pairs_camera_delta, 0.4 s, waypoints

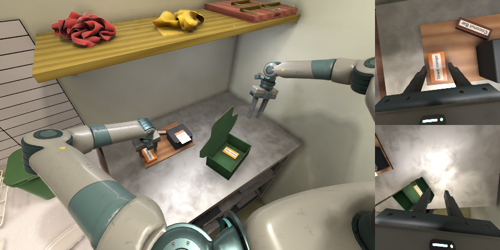R 371 -51 943, -16 83 54, 97 4 22, 44. L -219 151 938, -14 53 84, 84 -39 39, 70. Base. Camera 809, -1 -71 -70

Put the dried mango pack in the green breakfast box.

R: position x=+0 y=+0 z=+0 rotation rx=+0.0 ry=-0.1 rz=+0.1 | L: position x=+1 y=+14 z=+14 rotation rx=+0.2 ry=+0.0 rz=+0.0 | base forward=+0 left=+0 turn_left=+0.0
